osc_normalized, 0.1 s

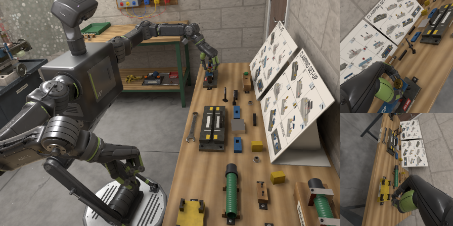R 451 -449 202, 35 -20 -91, 40 91 -4, 0, tips 14 37 123, 19 48 125, 6 44 68, -10 41 60, -22 40 55. L 441 465 102, -1 0 -100, -96 28 1, 27, tips 15 -26 124, 24 -68 125, 6 -68 125, -10 -43 56, -22 -42 51. Base. Camera 748 -837 703, -34 77 -54, 94 33 -12

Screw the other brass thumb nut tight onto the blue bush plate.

[0.003, -0.001, -0.002, 0.000, 0.000, 0.000, 1.00, 0.000, 0.000, 0.000, 0.000, 0.000, 0.000, 0.000, 0.000, 0.000, 0.000, 0.000, 0.000, 0.000, 0.000, 0.000, 0.006, -0.006, 0.000, 0.000, -0.009, 0.260, 0.45, 0.000, 0.000, 0.000, 0.000, 0.000, 0.000, 0.000, 0.000, 0.000, 0.000, 0.000, 0.000, 0.000, 0.000, 0.000, 0.000, 0.000, 0.000]
